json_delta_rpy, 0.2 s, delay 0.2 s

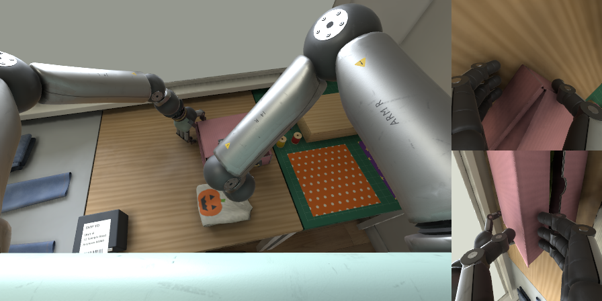R 483 11 120, 75 17 -64, -63 -14 -76, 32, tips 0 -26 145, 23 24 147, 0 23 146, -23 24 147. L 654 120 40, 29 -26 -92, 69 -61 39, 74, tips 0 47 145, 23 -45 147, 0 -45 147, -23 -45 147. Base. Head 0 57. Camera 125 1 703, 54 0 -84, 0 -100 0

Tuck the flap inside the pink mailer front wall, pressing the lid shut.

{"right": {"position": {"x": -0.7, "y": -0.6, "z": -4.2}, "middle": {"middle_x": 0.0, "middle_y": 0.6, "middle_z": 1.1}, "ring": {"ring_x": 0.0, "ring_y": -0.2, "ring_z": -1.2}}, "left": {"grip": 0.56}}
